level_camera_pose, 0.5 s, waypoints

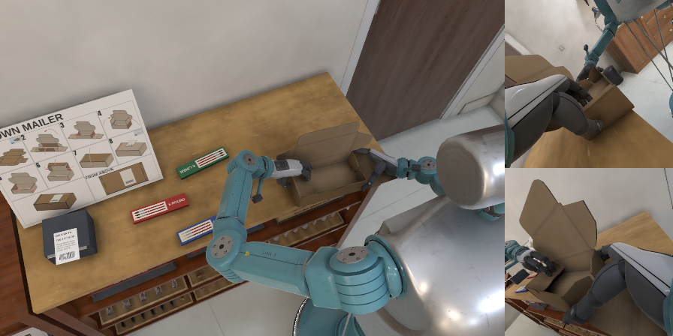R 350 1132 649, -87 26 -41, -43 -1 90, 96, tips 16 -18 120, 21 112 119, 3 112 122. L 169 1120 605, 34 93 10, -89 36 -27, 42, tips 16 -20 124, 21 -76 125, 4 -79 125. Base. Camera 1964, 3 87 50, 100 -3 0
R587783412413526459457499590096t500500500i500500500m500500500 L542780401534593510411536473042t500500500i500500500m500500500 B500500500

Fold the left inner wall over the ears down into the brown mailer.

R587783412413526459457498590096t499501500i501505498m501501500 L542783401502600500404502471030t500494499i500506499m500505500
